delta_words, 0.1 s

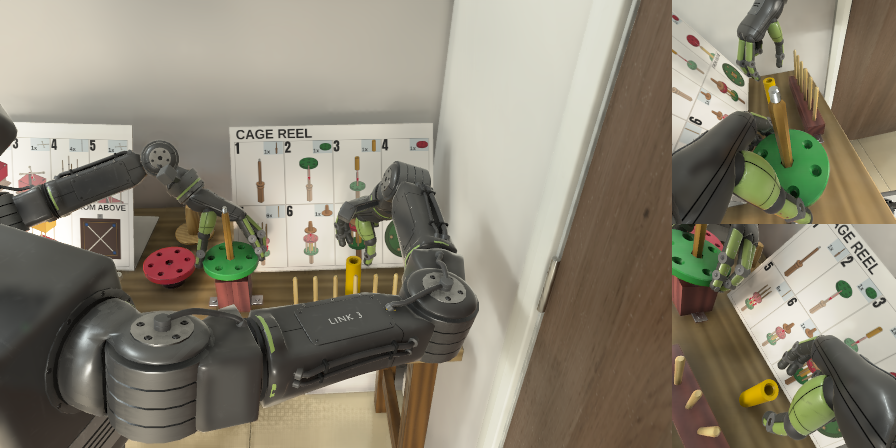R 46 712 873, 0 100 -1, -55 0 83, 55, tips 15 12 124, 24 82 126, 7 82 125, -10 40 66, -21 39 60. L -193 724 857, 10 87 -49, -98 0 -19, 96, tips 14 9 124, 21 -106 124, 4 -104 125, -13 -96 122, -28 -97 106. Base. Camera 836, 1 60 80, 100 -1 0

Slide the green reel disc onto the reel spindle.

R left 2 down 13 away 1 open 1t500500500i500500500m500500500r500500499l500500500 L right 0 close 11t501488503i499509503m500504501r500501500l500498500 B500500500
